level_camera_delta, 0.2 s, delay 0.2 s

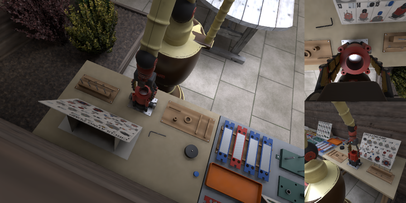R 23 811 428, 0 100 0, -92 0 40, 92. Base. Camera 1756, 8 91 42, 100 -8 0

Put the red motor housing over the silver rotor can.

R500507500500500500492
